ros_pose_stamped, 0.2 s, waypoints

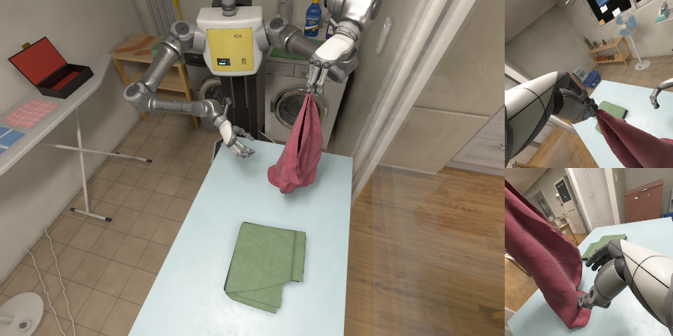R 618 106 222, 3 82 -57, 100 -3 0, 64, tips 12 11 134, 25 91 136, 6 91 135, -11 92 131. L 700 308 551, 17 -12 -98, -70 68 -21, 0, tips 18 -48 134, 27 -57 137, 7 -51 133, -11 -51 131. Base. Camera 1324 158 986, -60 -4 -80, -2 100 -4
right_pose: {position: {x: 0.6176, y: 0.1056, z: 0.2216}, orientation: {x: -0.637, y: -0.617, z: -0.332, w: 0.321}}
right_gripper: {position: 0.0643}
right_thumb: {thumb_x: 0.0120, thumb_y: 0.0106, thumb_z: 0.1343}
right_index: {index_x: 0.0249, index_y: 0.0911, index_z: 0.1357}
right_middle: {middle_x: 0.0064, middle_y: 0.0910, middle_z: 0.1352}
right_ring: {ring_x: -0.0111, ring_y: 0.0916, ring_z: 0.1313}
left_pose: {position: {x: 0.7002, y: 0.3084, z: 0.5505}, orientation: {x: -0.390, y: 0.915, z: -0.089, w: 0.055}}
left_gripper: {position: 0.0000}
left_thumb: {thumb_x: 0.0181, thumb_y: -0.0480, thumb_z: 0.1340}
left_index: {index_x: 0.0270, index_y: -0.0572, index_z: 0.1366}
left_middle: {middle_x: 0.0072, middle_y: -0.0509, middle_z: 0.1330}
left_ring: {ring_x: -0.0109, ring_y: -0.0508, ring_z: 0.1314}
base: {forward: 0.0000, left: 0.0000, turn_left: 0.000}

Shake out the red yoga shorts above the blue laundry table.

right_pose: {position: {x: 0.6174, y: 0.1054, z: 0.2218}, orientation: {x: -0.637, y: -0.617, z: -0.332, w: 0.321}}
right_gripper: {position: 0.0644}
right_thumb: {thumb_x: 0.0123, thumb_y: 0.0098, thumb_z: 0.1344}
right_index: {index_x: 0.0247, index_y: 0.0913, index_z: 0.1354}
right_middle: {middle_x: 0.0064, middle_y: 0.0915, middle_z: 0.1353}
left_pose: {position: {x: 0.7023, y: 0.3078, z: 0.5522}, orientation: {x: -0.329, y: 0.939, z: -0.084, w: 0.048}}
left_thumb: {thumb_x: 0.0221, thumb_y: -0.0820, thumb_z: 0.1150}
left_index: {index_x: 0.0189, index_y: -0.0315, index_z: 0.1246}
left_middle: {middle_x: 0.0061, middle_y: -0.0458, middle_z: 0.1305}
left_ring: {ring_x: -0.0109, ring_y: -0.0517, ring_z: 0.1314}
base: {forward: 0.0000, left: 0.0002, turn_left: 0.000}
